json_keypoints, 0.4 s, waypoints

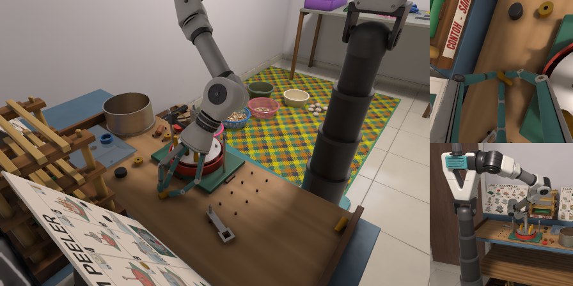R 577 -257 41, 53 -25 -81, -81 15 -57, 21, tips 0 -17 200, 15 8 199, -15 8 199. Base. Camera 866 172 567, -60 -53 -60, -65 76 -2
{"arm": {"points": [514.0, -226.6, 138.2, 593.7, -259.7, 52.3, 560.3, -253.4, 28.8], "thumb": [0.0, -17.0, 199.7], "index": [14.9, 8.3, 199.5], "middle": [-14.8, 8.5, 199.4]}, "base": [0.0, 0.0, 0.000]}

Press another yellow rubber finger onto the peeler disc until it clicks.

{"arm": {"points": [516.5, -227.7, 124.5, 592.3, -259.7, 35.7, 567.0, -255.0, 17.9], "thumb": [0.0, -12.0, 199.7], "index": [10.9, 6.3, 199.5], "middle": [-10.8, 6.5, 199.4]}, "base": [-0.1, 0.1, 0.000]}
